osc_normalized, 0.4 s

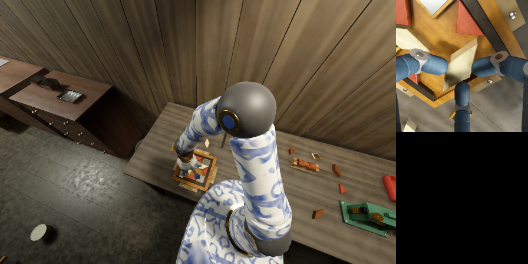R 224 307 867, 1 0 -100, -38 92 0, 27, tips 0 -25 132, 18 10 133, -16 10 133. Base. Camera 7 174 1583, 52 19 -83, 34 -94 0

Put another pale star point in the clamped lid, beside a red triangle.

[0.000, -0.002, 0.001, 0.000, 0.000, 0.000, 0.67, 0.000, 0.000, 0.000, 0.000, 0.000, 0.000, 0.000, 0.000, 0.000, -0.009, -0.231, 0.000]
